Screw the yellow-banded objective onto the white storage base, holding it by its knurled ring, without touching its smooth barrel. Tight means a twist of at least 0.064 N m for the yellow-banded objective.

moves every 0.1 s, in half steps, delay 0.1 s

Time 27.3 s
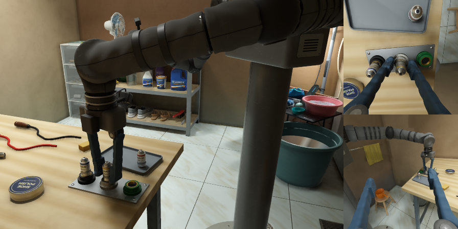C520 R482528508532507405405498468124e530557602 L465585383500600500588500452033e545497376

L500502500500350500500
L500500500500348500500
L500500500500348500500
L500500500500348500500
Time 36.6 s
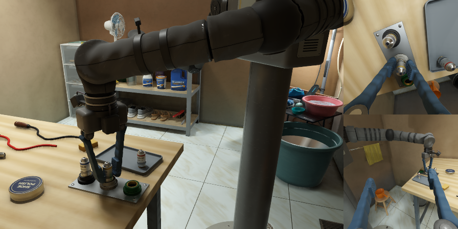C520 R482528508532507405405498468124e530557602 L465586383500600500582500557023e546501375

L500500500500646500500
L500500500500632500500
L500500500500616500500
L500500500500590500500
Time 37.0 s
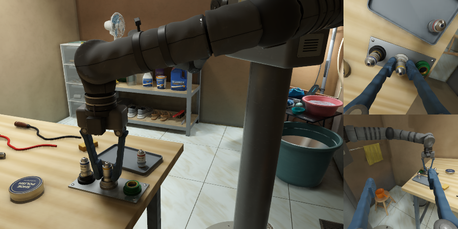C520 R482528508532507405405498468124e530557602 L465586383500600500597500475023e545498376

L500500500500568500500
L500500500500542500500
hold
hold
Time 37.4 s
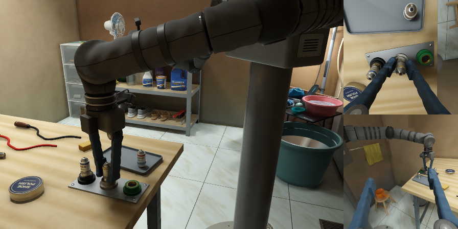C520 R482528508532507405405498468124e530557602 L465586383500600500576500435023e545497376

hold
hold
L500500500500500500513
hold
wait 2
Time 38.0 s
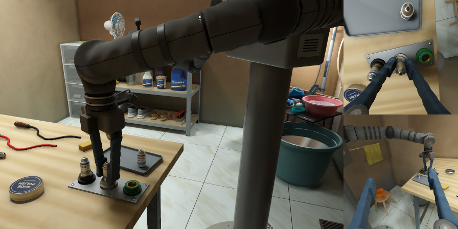C520 R482528508532507405405498468124e530557602 L465586383500600500574500433024e545497376

hold
hold
L500484500
L500454500
L500418500499496504500
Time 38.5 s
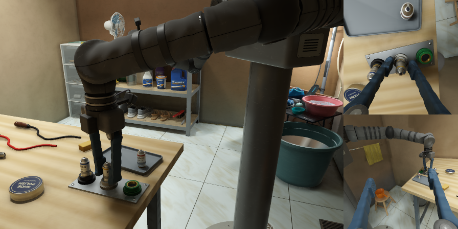C520 R481528508532507405405498468124e530557602 L465585383500600500574500433036e545497376

L500394500500490510500
L502382500500476520536e554446449
L507380504500462535500
L519386508500448545540
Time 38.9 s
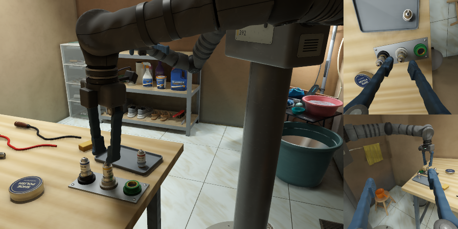C520 R481528508532507405405498468124e530557602 L465569383495600499578504437036e550488371

L532398513500442553540
L551412519500440555540
L568428527500440555540
L577442531501446549529
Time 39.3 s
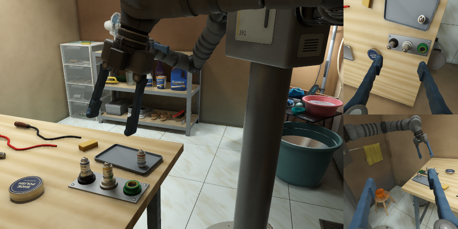C520 R481528508532507405405498468124e530557602 L470551385467594492589528464095e568483358

L577460531502458537500
L560476524503472525500
L534490514
hold
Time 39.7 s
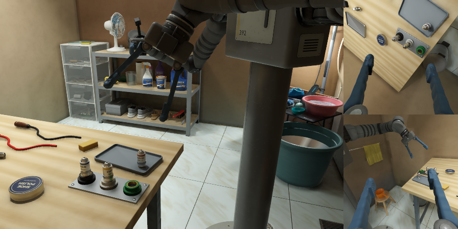C520 R482528508532507405405498468124e530557602 L483543390448583481585551488124e583483352

hold
hold
hold
hold
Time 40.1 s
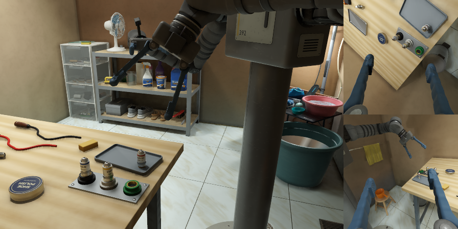C520 R482528508532507405405498468124e530557602 L484542391447582480585552491124e584483351

hold
hold
hold
hold
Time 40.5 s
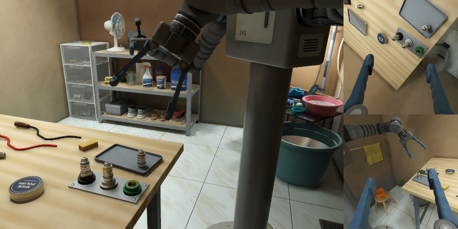C520 R482528508532507405405498468124e530557602 L484542391447582480585552490124e584483351

hold
hold
hold
hold
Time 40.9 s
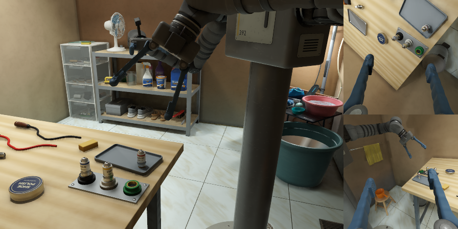C520 R482528508532507405405498468124e530557602 L484542391447582480585552490124e584483351

done
